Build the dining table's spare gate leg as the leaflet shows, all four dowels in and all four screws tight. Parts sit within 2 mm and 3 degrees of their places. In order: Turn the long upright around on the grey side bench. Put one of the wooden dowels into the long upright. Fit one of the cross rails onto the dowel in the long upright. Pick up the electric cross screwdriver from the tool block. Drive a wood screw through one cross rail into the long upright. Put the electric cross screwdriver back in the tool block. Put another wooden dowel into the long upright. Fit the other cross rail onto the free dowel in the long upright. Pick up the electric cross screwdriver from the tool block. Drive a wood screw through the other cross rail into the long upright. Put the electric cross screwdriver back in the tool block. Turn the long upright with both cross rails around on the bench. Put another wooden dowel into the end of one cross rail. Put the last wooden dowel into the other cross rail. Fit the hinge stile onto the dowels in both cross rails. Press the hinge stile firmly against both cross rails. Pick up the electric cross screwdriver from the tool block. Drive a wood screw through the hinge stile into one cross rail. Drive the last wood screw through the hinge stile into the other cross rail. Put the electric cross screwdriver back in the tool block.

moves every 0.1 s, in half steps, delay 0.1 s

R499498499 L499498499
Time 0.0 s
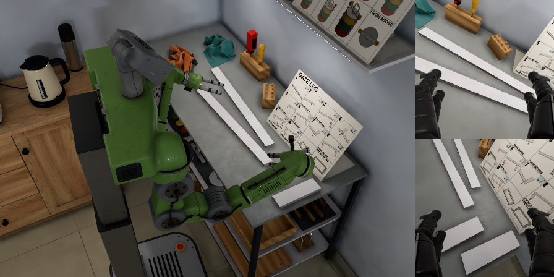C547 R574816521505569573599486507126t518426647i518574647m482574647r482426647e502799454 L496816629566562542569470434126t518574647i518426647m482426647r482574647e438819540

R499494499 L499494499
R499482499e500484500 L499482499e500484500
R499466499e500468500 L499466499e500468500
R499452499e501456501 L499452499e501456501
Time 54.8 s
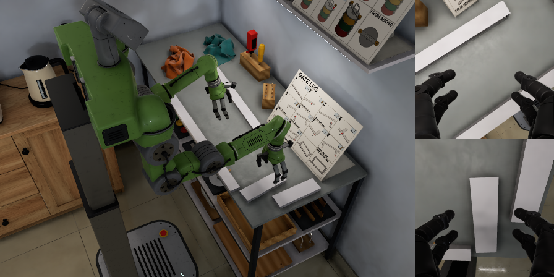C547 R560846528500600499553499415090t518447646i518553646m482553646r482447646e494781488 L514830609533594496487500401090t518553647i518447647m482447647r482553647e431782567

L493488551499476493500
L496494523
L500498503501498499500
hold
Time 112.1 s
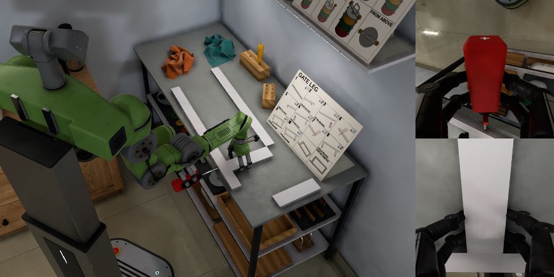C547 R530865555502600502543501410052t518467645i518535645m482534645r482466645e474784502 L474865530536591480457536583034t520525644i518474644m482476643r482526645e378800522

R474516484
L522486509
L522486509
hold
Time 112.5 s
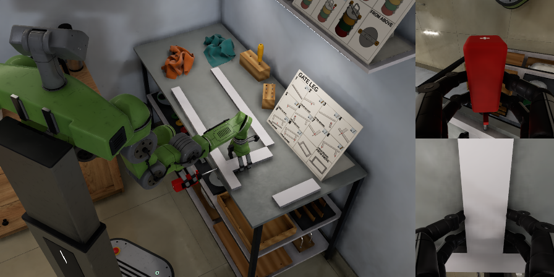C547 R530865555502600502543501410052t518467645i518535645m482534645r482466645e474784502 L475866531536591480457536583034t520525644i518474644m482476643r482526645e378800522

hold
hold
L521484511
hold
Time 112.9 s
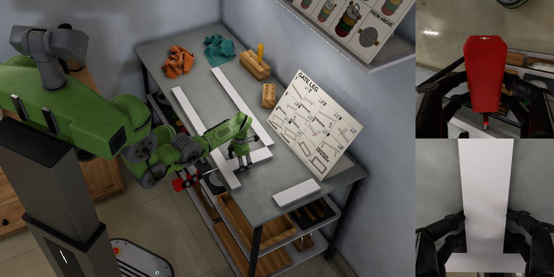C547 R530865555502600502543501410052t517467645i518535645m482534645r482466645e474784502 L475865531536591480457536583034t520525644i518474644m482476643r482526645e378800522

L521484511t498454471m500557457
R472516482 L524484511
hold
hold
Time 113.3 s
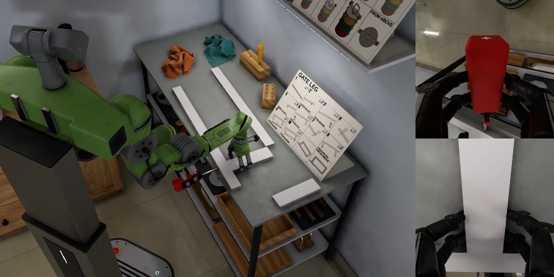C547 R530865555502600502543501410053t518467645i518536645m482534645r482466645e474784502 L475866531536591479457536583034t520526645i518475643m482477643r482527645e379800523

hold
hold
L524482511
L525482512
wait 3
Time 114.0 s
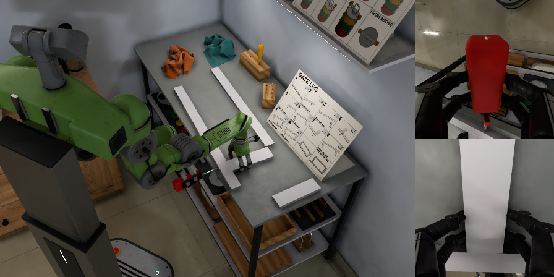C547 R530865555502600502543501410053t518468644i518536645m482534645r482466645e474784502 L475866531536591479457536583034t520526645i518475643m482477643r482527645e379800523

hold
hold
R472518485
L525480509
hold
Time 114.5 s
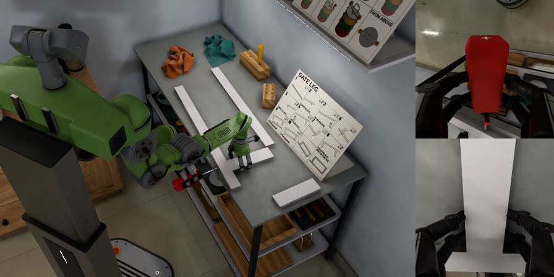C547 R530865555502600502543501410053t518468644i518536645m482534645r482466645e474784502 L475866531536591479457536583034t520526645i518475643m482477643r482527645e379800523

hold
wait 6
R475516485 L519482509
R476514486 L518484508
R478512488 L514488506
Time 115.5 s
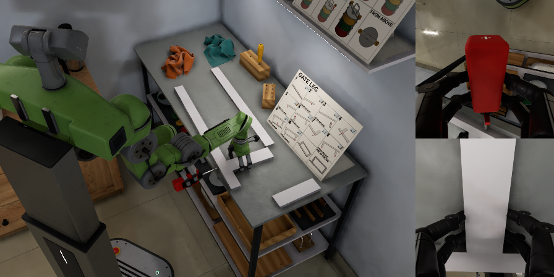C547 R530865555502600501543500410053t517468644i518536645m482534645r482466645e475784502 L475865531536591480457536583034t520526645i518475643m482477643r482527645e379800523

R482510489 L511490503
R485508492 L507492502
R489504494 L501494499
R490502495 L494494497
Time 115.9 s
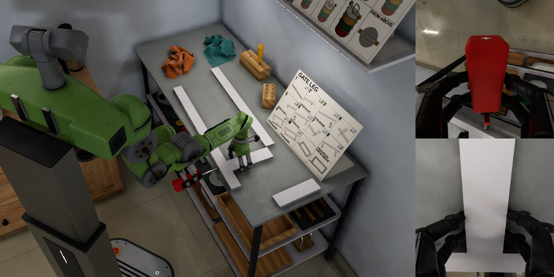C547 R530865555501600501543500410053t517467644i518536645m482534645r482466645e475783503 L475866531537591480457536583034t520526645i518475643m482477643r482527645e378800522

R494500497 L489496494
R496498498 L481496491
R499496499 L475498488
L476498489
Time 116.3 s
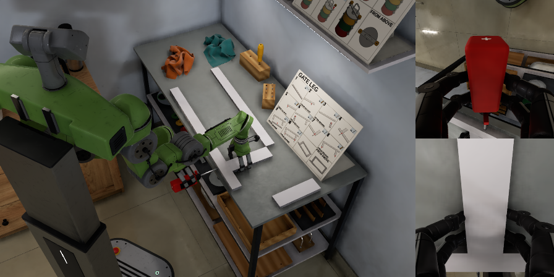C547 R530865555500600500544500410053t517467644i518536645m482535645r482466645e475783503 L473865529537591481457535584034t519526645i518475643m482476643r482527645e376800521

L482498492
L489498494
hold
hold
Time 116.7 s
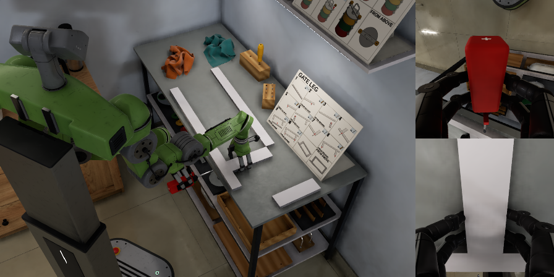C547 R530865555500600500545500410053t517467644i518536645m482535645r482466645e475783503 L470865528537591481458534584034t519526645i518475643m482476643r482527645e372801520

hold
hold
R497496500
Lt499453470i500558455m500557455
R497494500
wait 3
R495496494e500490500 L486478494e492486497
R493494487 L476454489
